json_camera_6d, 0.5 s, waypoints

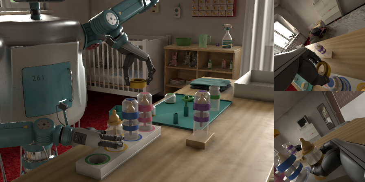R -73 149 1069, 75 8 66, 63 19 -75, 48, tips 15 14 124, 21 77 125, 4 77 125. L 6 -33 1101, 2 97 26, -97 8 -24, 50, tips 16 -12 125, 21 -77 125, 4 -77 125. Base. Camera 1291, -1 -97 -25
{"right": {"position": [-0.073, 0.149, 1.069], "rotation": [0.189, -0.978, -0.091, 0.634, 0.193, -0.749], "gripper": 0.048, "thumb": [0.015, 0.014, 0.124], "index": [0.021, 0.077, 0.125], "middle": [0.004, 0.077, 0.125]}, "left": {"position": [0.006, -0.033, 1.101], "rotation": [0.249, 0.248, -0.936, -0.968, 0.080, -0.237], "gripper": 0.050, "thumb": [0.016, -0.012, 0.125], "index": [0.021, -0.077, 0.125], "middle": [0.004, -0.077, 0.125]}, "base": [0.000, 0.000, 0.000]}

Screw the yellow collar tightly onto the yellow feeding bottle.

{"right": {"position": [-0.073, 0.149, 1.069], "rotation": [0.189, -0.978, -0.092, 0.634, 0.193, -0.749], "gripper": 0.033, "thumb": [0.017, 0.055, 0.111], "index": [0.020, 0.049, 0.117], "middle": [0.004, 0.061, 0.121]}, "left": {"position": [-0.065, 0.024, 1.042], "rotation": [0.247, 0.245, -0.937, -0.969, 0.076, -0.235], "gripper": 0.035, "thumb": [0.017, -0.043, 0.119], "index": [0.020, -0.056, 0.121], "middle": [0.005, -0.066, 0.122]}, "base": [0.000, 0.000, 0.000]}
